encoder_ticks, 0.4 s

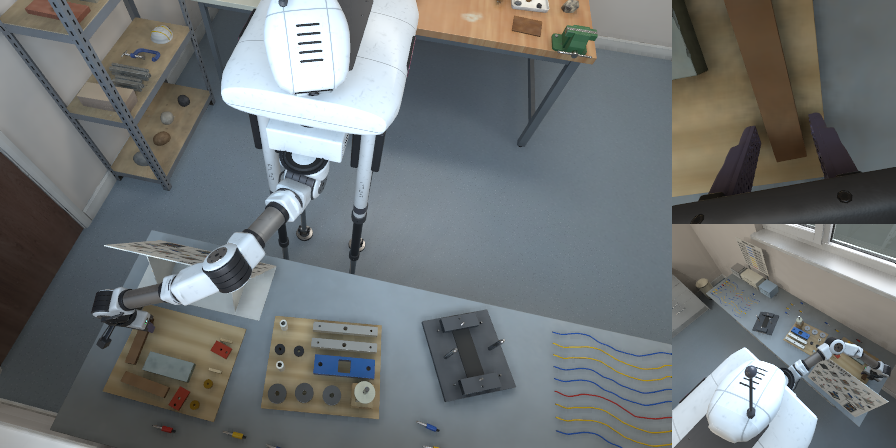R joints 11 104 123 75 65 64 -77, 696 -404 33, -1 0 -100, 4 -100 0, 46. Torso joints 672. Base. Camera 890 210 1284, -48 -8 -87, -22 97 3
2168,3231,3443,2897,2790,2779,1167,46,672,0,0,2048

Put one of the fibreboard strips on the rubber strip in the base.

2170,3226,3449,2898,2797,2771,1162,46,672,0,0,2048
